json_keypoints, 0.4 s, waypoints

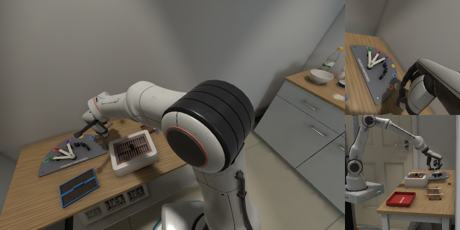R 492 485 85, 5 2 -100, 66 75 5, 0, tips 24 52 154, 27 79 157, 10 64 89, -14 60 80, -31 60 72. Base. Camera 22 153 671, 70 -4 -71, -6 -100 0
{"arm": {"points": [485.8, 483.1, 204.4, 485.0, 477.8, 84.1, 498.1, 492.9, 85.0], "thumb": [24.1, 52.1, 154.4], "index": [26.5, 79.2, 157.0], "middle": [9.6, 63.6, 89.5], "ring": [-14.2, 60.1, 79.8], "little": [-31.1, 59.7, 72.4]}, "base": [0.0, 0.0, 0.000]}

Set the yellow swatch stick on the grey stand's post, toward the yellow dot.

{"arm": {"points": [451.1, 556.3, 201.9, 450.6, 552.3, 81.5, 455.7, 571.7, 82.5], "thumb": [25.2, 60.7, 150.4], "index": [27.5, 71.2, 152.3], "middle": [9.6, 63.7, 89.4], "ring": [-14.6, 59.7, 79.7], "little": [-30.5, 59.7, 72.5]}, "base": [-0.1, 0.1, 0.000]}
